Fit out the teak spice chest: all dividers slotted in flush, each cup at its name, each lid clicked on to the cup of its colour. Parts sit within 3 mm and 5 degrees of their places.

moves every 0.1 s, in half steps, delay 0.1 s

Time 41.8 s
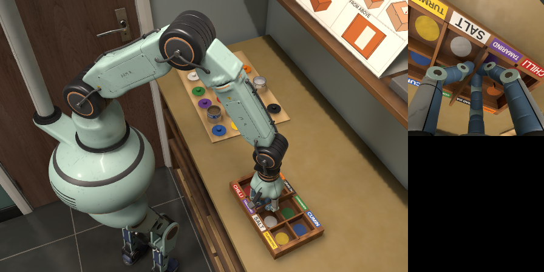C549 R540757401504600499456503590000t500489646i505504645m494504645e490627425

R500508500
R502510499
R503508501
R503504501
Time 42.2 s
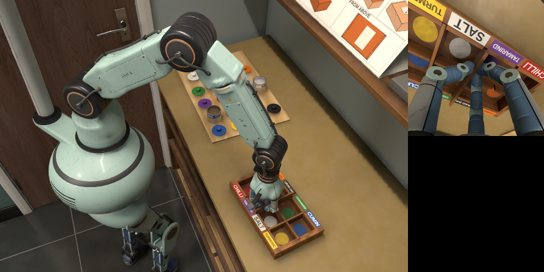C549 R540759401503600499456503590000t500489646i505504645m495504645e490628424

R503504501
R500506500
hold
R497502497
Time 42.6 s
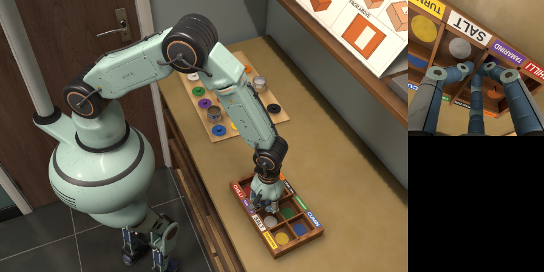C549 R541760401503600499456503590000t500489646i505504645m495504645e491629424

R497502499
R500504500
R500506500
hold
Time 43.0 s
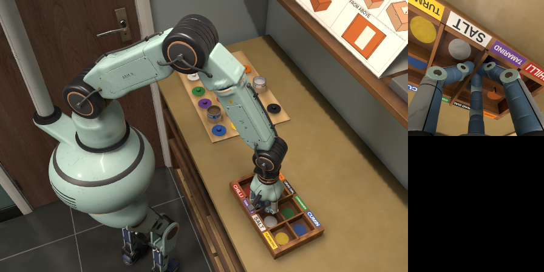C549 R541761401503600499456503590000t500489646i505504645m495504645e491629424

R498502501
R498502501
R498504501
R498504501
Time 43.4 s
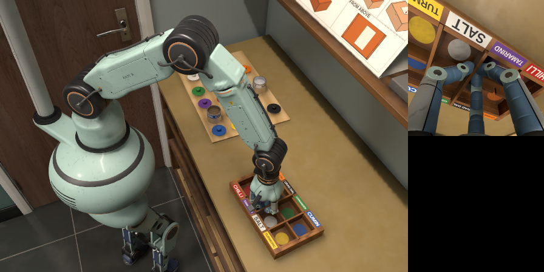C549 R540761401504600499456503590000t500489646i505504645m495504645e491629424

R499504498
R500506496
R500506496
R500508496
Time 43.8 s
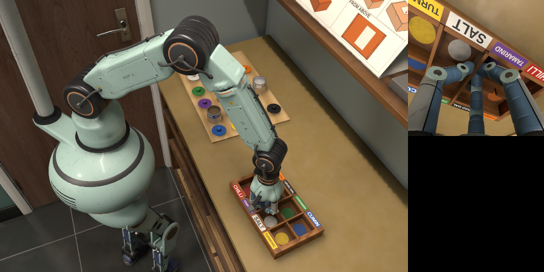C549 R541762401504600499455503590000t500489646i504504645m494505645e492630424

R499510498
R498510501
hold
hold
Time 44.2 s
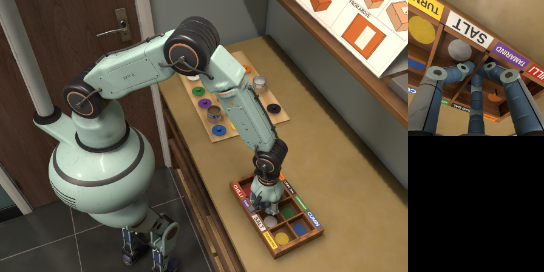C549 R541762401504600499456503590000t500490645i504505645m494505645e492630424

R496500500502500499500
R496494500503502497500
R497492499502502495500i477485480
R499492498502502495500
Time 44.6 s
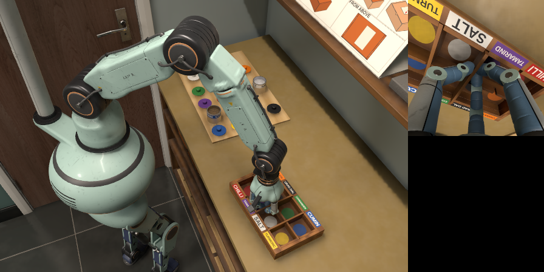C549 R541761401505600500456502590000t500489646i505504645m495505645e491629424

hold
hold
R500500500
hold
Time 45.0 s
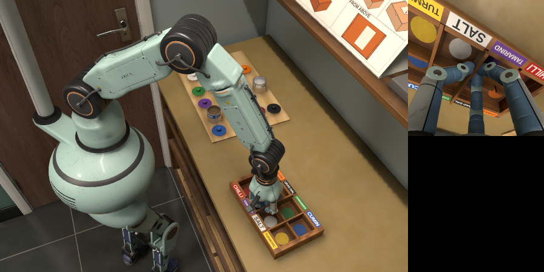C549 R541760401507600500457503590000t500489646i505504645m495505645e490628423

hold
R498502501501498502500
hold
R500504500
R499506498
R498504501
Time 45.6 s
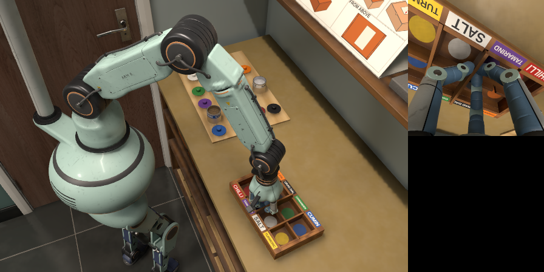C549 R540761401506600501456502590000t500489646i505504645m495505645e491629423

R496502502
R498502501
R498504501
R499504498
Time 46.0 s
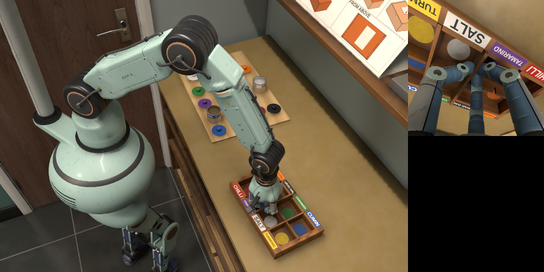C549 R540761401506600501456502590000t500489646i505504645m495505645e491629423

R502502495
R500502496
R499504498
R499506498
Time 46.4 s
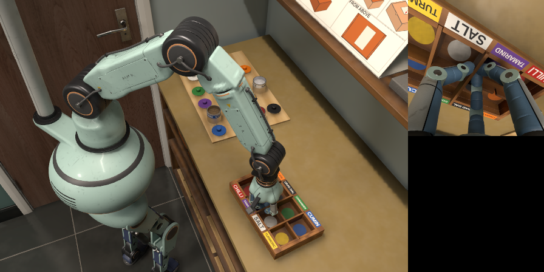C549 R540762401506600501456502590000t500490646i504505645m494505645e491629423

R498506501
hold
R498504501
hold
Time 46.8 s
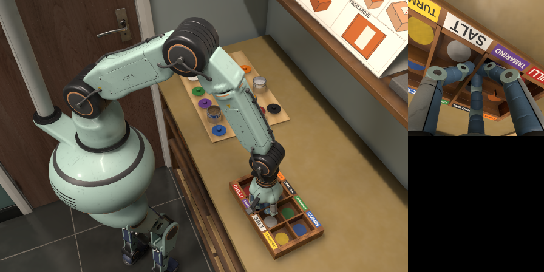C549 R540763401506600501456502590000t500489646i504504645m494504645e491630423

hold
R498496501
R500492500
R500492500
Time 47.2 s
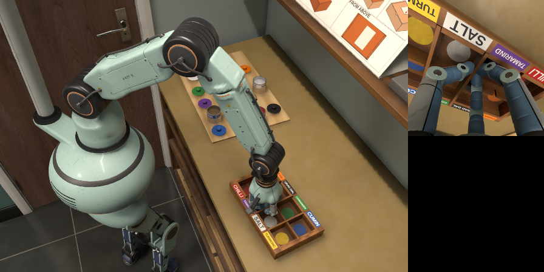C549 R540763401506600501456502590000t500489646i505504645m495504645e491630423

R500492500499500498500
hold
hold
hold
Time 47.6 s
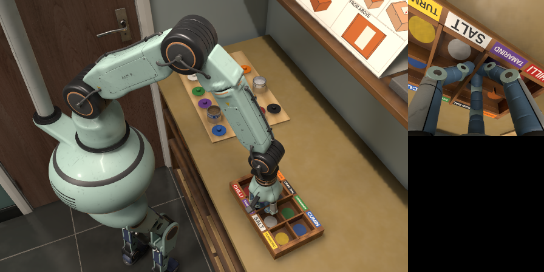C549 R540761401507600501456503590000t500489646i505504645m495504645e491629423

R501500497501498502500
R501502497
R499504498
R499504498
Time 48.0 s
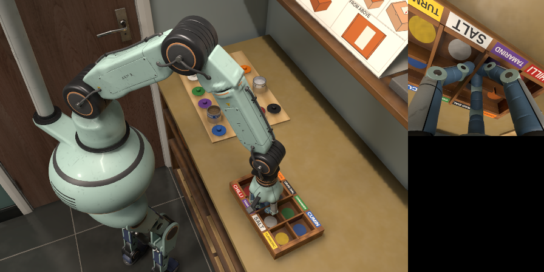C549 R540761401506600501455502589000t500490646i504505645m495505645e491629423

R498504501
R498504501
R498504501
hold
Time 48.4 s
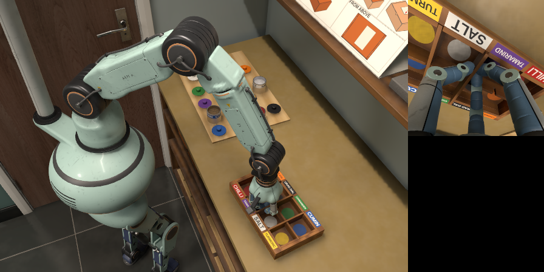C549 R540762401506600501455502589000t500489646i504504645m494504645e491629423

R501502497
R502502495
R502504495
R500504496
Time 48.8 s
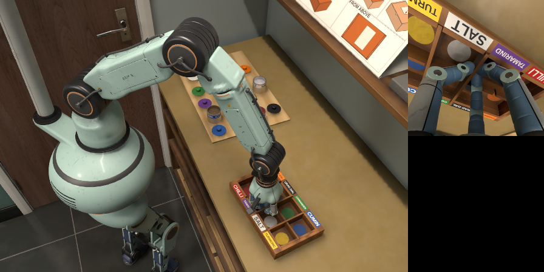C549 R540762401506600501455502589000t500490645i504505645m495505645e491630423

R501504497
R500504500
hold
hold
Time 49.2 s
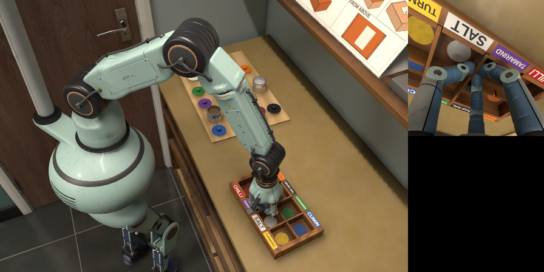C549 R541763401506600501455502589000t500490645i504505645m495505645e491630423

hold
R499504498499500503500
R499506498496500506500t500516491i482488486m519488486
R500504500498500505500t500506497i493496496m507496496
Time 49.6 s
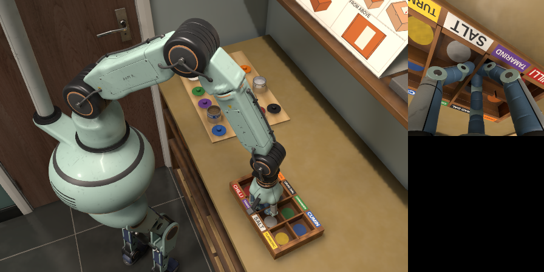C549 R541763401505600500455502589000t500490645i504505645m494505645e492630423

R498502501t500499500i501500500m499500500
Rt500497500i502501500m497501500
Rt500496500i503502500m497502500
hold
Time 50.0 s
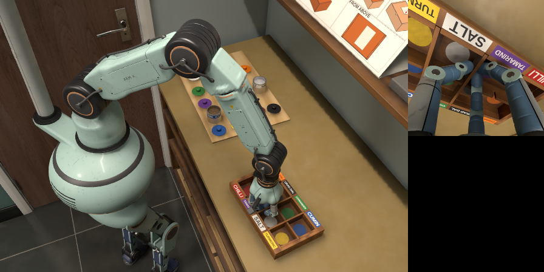C549 R540764401503600500455502589006t500486646i507506646m492506646e492631423

hold
R501478502t500501500i505501500m497501500
R499458507t500497500i508503500m494502500
R490456533m494502501
